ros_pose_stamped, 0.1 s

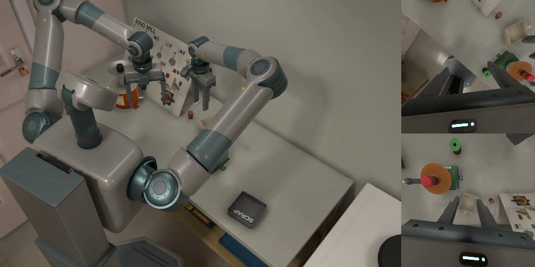R 574 -48 217, 0 0 -100, 36 93 -1, 52. L 423 98 269, 0 1 -100, 63 -77 0, 111. Base. Camera -386 -627 1217, 59 36 -72, 51 -86 0
right_pose: {position: {x: 0.5736, y: -0.0484, z: 0.2174}, orientation: {x: -0.184, y: -0.983, z: 0.002, w: 0.002}}
right_gripper: {position: 0.0520}
left_pose: {position: {x: 0.4233, y: 0.0976, z: 0.2695}, orientation: {x: -0.942, y: -0.336, z: -0.002, w: 0.003}}
left_gripper: {position: 0.1114}
base: {forward: 0.0000, left: 0.0000, turn_left: 0.000}

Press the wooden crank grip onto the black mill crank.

right_pose: {position: {x: 0.6023, y: -0.0140, z: 0.1889}, orientation: {x: 0.037, y: -0.999, z: 0.000, w: -0.002}}
left_pose: {position: {x: 0.4234, y: 0.0977, z: 0.2694}, orientation: {x: -0.942, y: -0.336, z: -0.002, w: 0.002}}
base: {forward: 0.0000, left: -0.0001, turn_left: 0.000}
